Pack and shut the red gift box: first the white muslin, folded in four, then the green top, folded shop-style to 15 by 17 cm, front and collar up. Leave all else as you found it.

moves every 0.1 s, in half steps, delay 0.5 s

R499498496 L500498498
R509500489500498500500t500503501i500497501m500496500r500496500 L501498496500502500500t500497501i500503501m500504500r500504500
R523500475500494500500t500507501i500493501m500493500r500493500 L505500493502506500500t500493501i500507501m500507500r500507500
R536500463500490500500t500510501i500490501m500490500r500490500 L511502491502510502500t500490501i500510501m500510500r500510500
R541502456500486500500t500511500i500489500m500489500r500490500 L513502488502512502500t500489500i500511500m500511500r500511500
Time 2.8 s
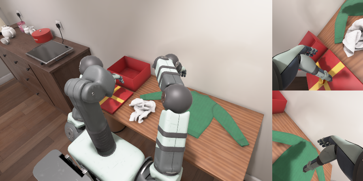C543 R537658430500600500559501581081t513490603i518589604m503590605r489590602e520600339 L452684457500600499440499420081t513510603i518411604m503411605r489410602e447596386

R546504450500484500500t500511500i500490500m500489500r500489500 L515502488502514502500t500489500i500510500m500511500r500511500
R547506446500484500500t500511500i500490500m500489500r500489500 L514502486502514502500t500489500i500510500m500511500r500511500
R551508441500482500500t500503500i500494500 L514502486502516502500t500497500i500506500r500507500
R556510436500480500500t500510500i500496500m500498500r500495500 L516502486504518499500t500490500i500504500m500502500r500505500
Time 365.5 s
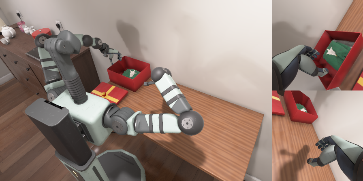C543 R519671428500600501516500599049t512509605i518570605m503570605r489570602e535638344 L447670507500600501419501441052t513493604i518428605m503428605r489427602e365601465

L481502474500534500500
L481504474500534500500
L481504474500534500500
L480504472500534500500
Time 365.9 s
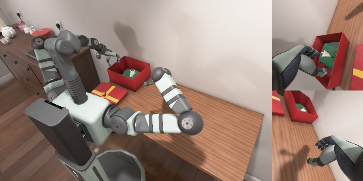C543 R519671428500600501516500599049t512509605i518570605m503570605r489570602e535638344 L444670502500600500406500466052t513493604i518428605m503428605r489427602e358604466

L480504472500532500500
L480508472500528500500
L480510470500522500500
L478514469498520500500
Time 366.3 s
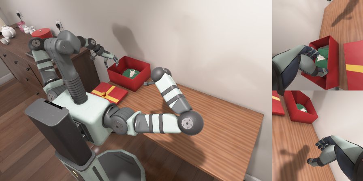C543 R519671428500600501516500599049t512509605i518570605m503570605r489570602e535638344 L440671497500600501400500491052t513493604i518428605m503428605r489427602e353606466

L476518471498520500500
L476522471500520500500e484514504
L478526469500518500500e484514504
L478528469500518500500e486512504
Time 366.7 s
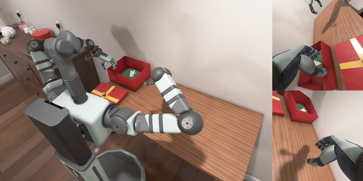C543 R519671428500600501516500599049t512509605i518570605m503570605r489570602e535638344 L437672491500600501401500515052t513493604i518428605m503428605r489427602e349607466

L478526469500518500500e488510504
L478526471500516500500
L478528473500514502500
L480526472500514502500
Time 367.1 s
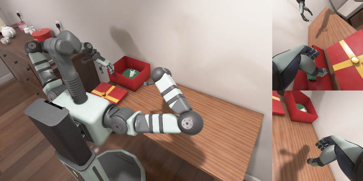C543 R519671428500600501516500599049t512509605i518570605m503570605r489570602e535638344 L432676485500600500405500530052t513493604i518428605m503428605r489427602e346610466

L481524474500514500500
L481524476500512500500
L483522476500512500500
L485520478500512500500
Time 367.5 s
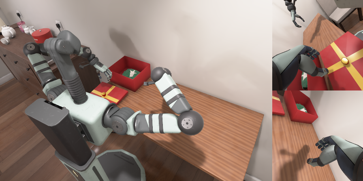C543 R519671428500600501516499599049t512509605i518570605m503570605r489570602e535638344 L427683478500600500409500542052t513493604i518428605m503428605r489427602e342612467

L486518482500510500500
L491510489
hold
hold
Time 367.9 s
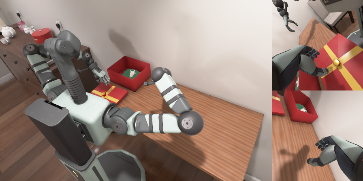C543 R519671428500600501516500599049t512509605i518570605m503570605r489570602e535638344 L423688473500600500414500552052t513493604i518428605m503428605r489427602e341614467

hold
L500500498
hold
hold
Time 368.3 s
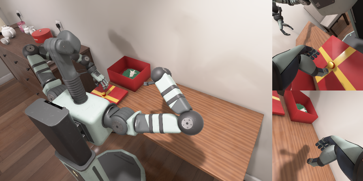C543 R519671428500600501516500599049t512509605i518570605m503570605r489570602e535638344 L421692469500600500418500557052t513493604i518428605m503428605r489427602e340615467

L500498498
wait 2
R487496512500494498500t500501500i500498500m500498500r500498500
R477492523498490498500t500505500i500495500m500495500r500495500
R470490532496486501500t500508500i500491500m500492500r500491500 L498500500
R466490537498484500500t500511500i500489500m500490500r500489500
R463490541498482498500t500511500i500489500m500489500r500489500
R461490545496480499500t500511500i500489500m500488500r500489500
